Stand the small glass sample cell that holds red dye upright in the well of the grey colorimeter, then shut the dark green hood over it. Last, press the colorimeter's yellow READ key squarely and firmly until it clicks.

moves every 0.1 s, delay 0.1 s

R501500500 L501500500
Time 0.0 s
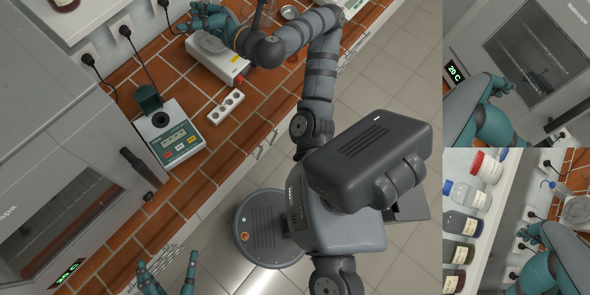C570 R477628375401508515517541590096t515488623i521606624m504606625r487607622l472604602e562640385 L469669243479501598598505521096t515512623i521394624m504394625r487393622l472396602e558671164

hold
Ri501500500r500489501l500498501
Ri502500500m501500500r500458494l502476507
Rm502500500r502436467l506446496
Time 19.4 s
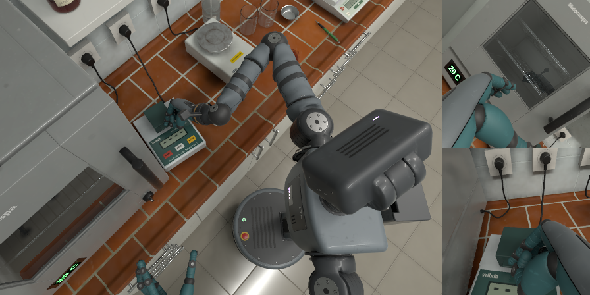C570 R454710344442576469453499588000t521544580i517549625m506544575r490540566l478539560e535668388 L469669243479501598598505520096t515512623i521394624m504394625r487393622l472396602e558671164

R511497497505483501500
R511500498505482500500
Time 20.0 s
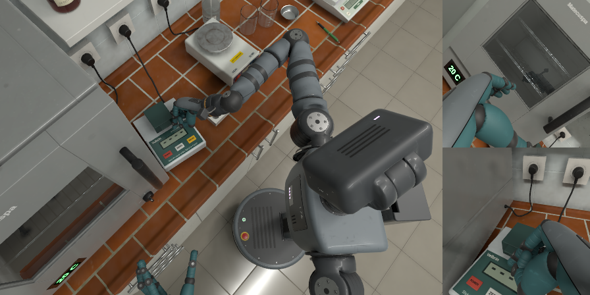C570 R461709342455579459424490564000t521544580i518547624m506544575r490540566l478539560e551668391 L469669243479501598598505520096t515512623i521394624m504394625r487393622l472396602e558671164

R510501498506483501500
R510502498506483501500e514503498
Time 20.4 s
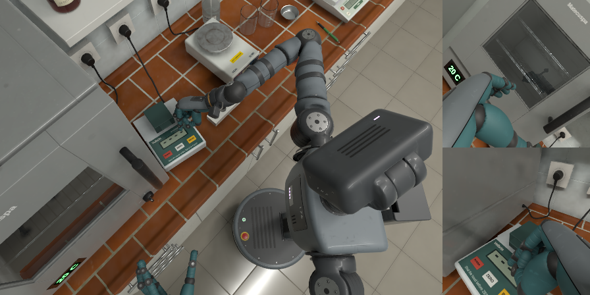C570 R466710341466583455410485540000t521544580i518547624m506544575r490540566l478539560e559669391 L470669243479501598598505520096t515512623i521394624m504394625r487393622l472396602e558671164

R510505497506484500500
R509506497505485500500
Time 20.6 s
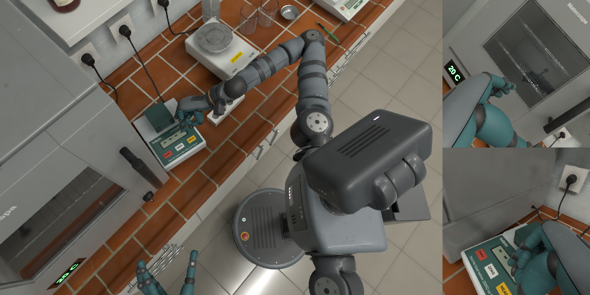C570 R468711340472584454405484528000t521544580i518547624m506544575r490540566l478539560e562668391 L469669243479501598598505520096t515512623i521394624m504394625r487393622l472396602e558671164

R508508497504488500500
R507515496502493500500
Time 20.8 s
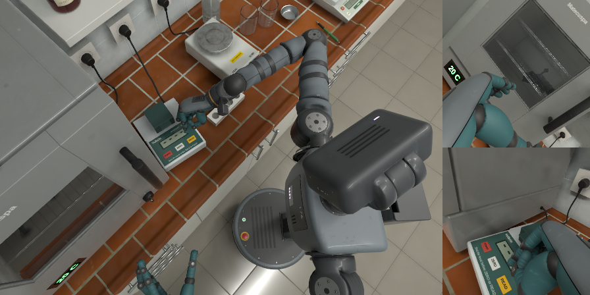C570 R470712340478586454403483516000t521544580i518547624m506544575r490540566l478539560e563668391 L470669243479501598598505520096t515512623i521394624m504394625r487393622l472396602e558671164

R506520495501497500500
R504514496
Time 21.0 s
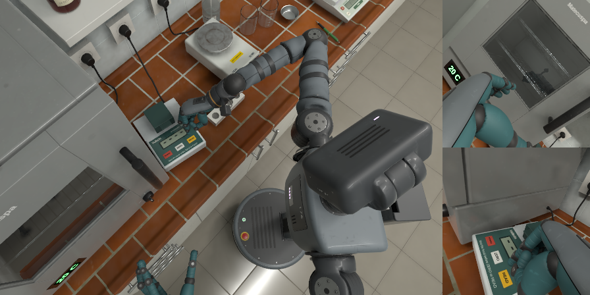C570 R471715339480587455402483510000t521544580i518547624m506544575r490540566l478539560e563667391 L470669243479501598598505520096t515512623i521394624m504394625r487393622l472396602e558671164

R502504498500499500500
hold
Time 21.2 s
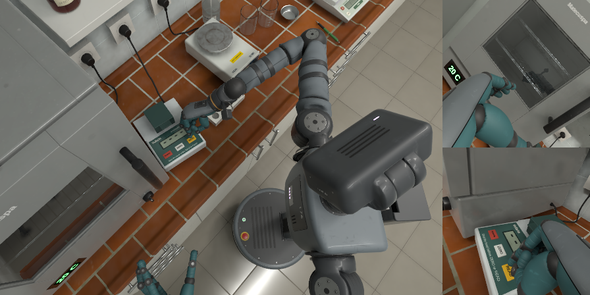C570 R472718338481587455402483509000t521544580i518547624m506544575r490540566l478539560e562668391 L469669243479501598598505520096t515512623i521394624m504394625r487393622l472396602e558671164

R501500500
R501501500
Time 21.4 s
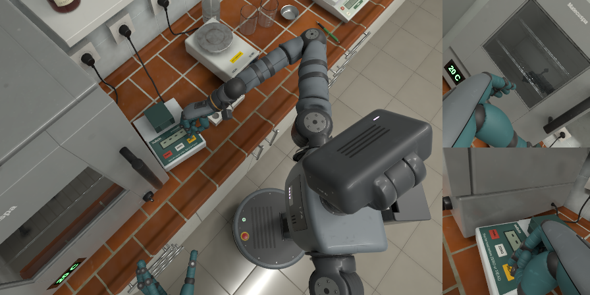C570 R472719338481587454402483508000t521544580i518547624m506544575r490540566l478539560e562667391 L469669243479501598598505520096t515512623i521394624m504394625r487393622l472396602e558671164

R502506500
R502510500501500501500
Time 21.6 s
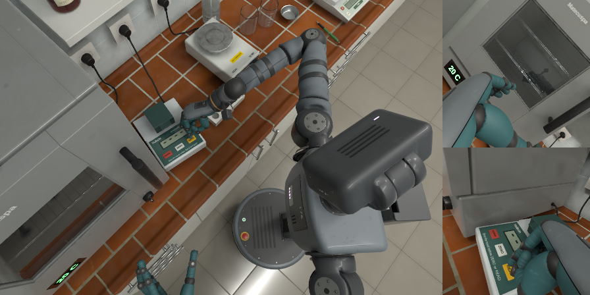C570 R472719338481587454402483508000t521544580i518547624m506544575r490540566l478539560e562667391 L470669243479501598598505520096t515512623i521394624m504394625r487393622l472396602e558671164

R501511500
R501509500
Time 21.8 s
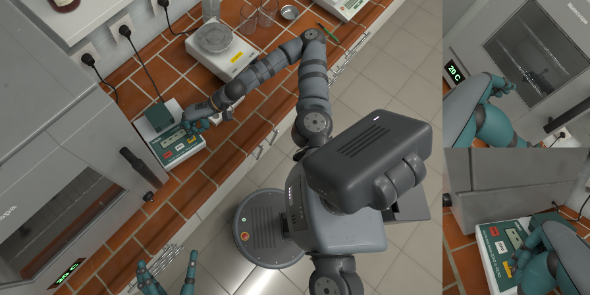C570 R472721338481587455402482508000t521544580i518547624m506544575r490540566l478539560e562668391 L470669243479501598598505520096t515512623i521394624m504394625r487393622l472396602e558671164

R501507500
R501506500
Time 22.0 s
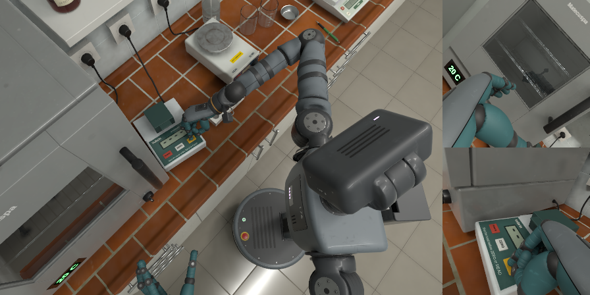C570 R472723338480587455402482508000t521544580i518547624m506544575r490540566l478539560e561668391 L469669243479501598598505521096t515512623i521394624m504394625r487393622l472396602e558671164

R502506500i499502501
R502504500
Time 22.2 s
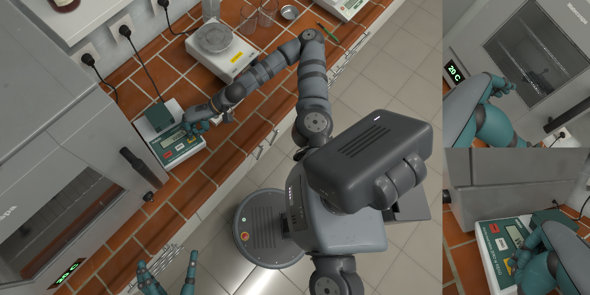C570 R472724338480587455402481508000t521544580i518546624m506544575r490540566l478539560e561668391 L470669243479501598598505520096t515512623i521394624m504394625r487393622l472396602e558671164

R501491501i499503501
R502476501
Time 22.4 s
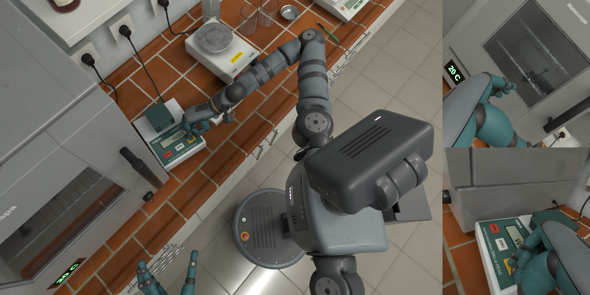C570 R472724338479587455402481508000t521544580i517546624m506544575r490540566l478539560e561668391 L470669243479501598598505520096t515512623i521394624m504394625r487393622l472396602e557671164

R503461501
R506454502i500499500e513500498
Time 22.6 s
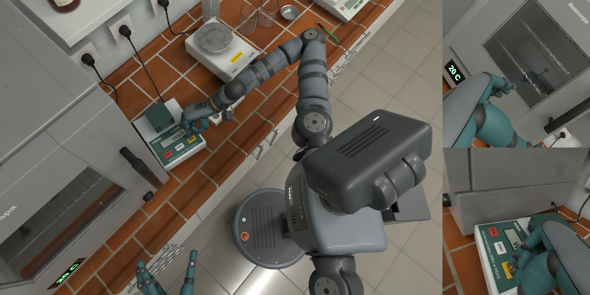C570 R472719339480587455402482508000t521544580i517549625m506544575r490540566l478539560e562667391 L469670243479501598598505521096t515512623i521394624m504394625r487393622l472396602e558671164

R507451502500500500500e511503498
R507451502
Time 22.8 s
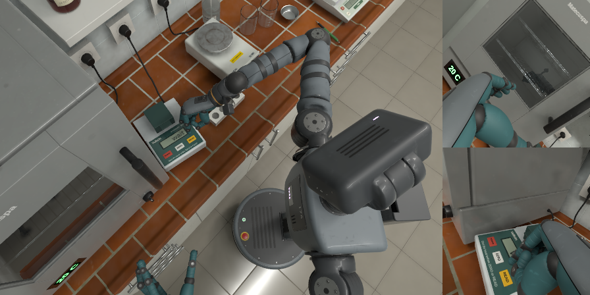C570 R473709339480587455402482508000t521544580i517549625m506544575r490540566l478539560e566667391 L469669243479501598598505520096t515512623i521394624m504394625r487393622l472396602e558671164

R506460503
R505471502
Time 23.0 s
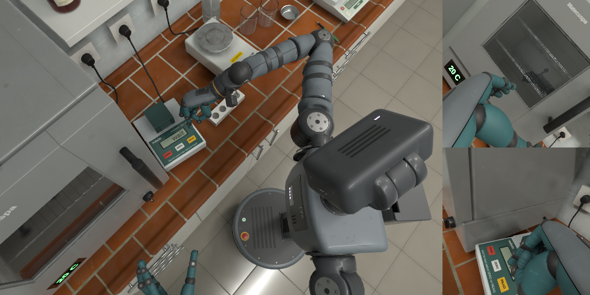C570 R474698340480587455402482508000t521544580i517548625m506544575r490540566l478539560e567667390 L470669243479501598598505520096t515512623i521394624m504394625r487393622l472396602e558671164

R503484501
hold
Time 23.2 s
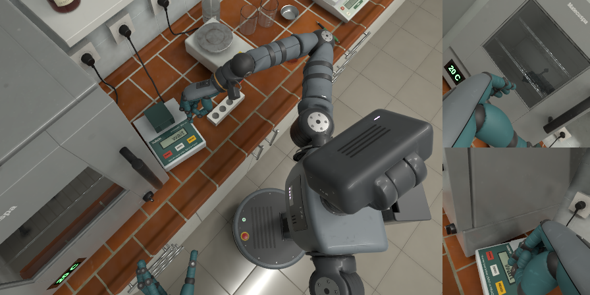C570 R475691340480587455402482508000t521544580i517548625m506544575r490540566l478539560e567667390 L470669243479501598598505520096t515512623i521394624m504394625r487393622l472396602e558671164

hold
hold
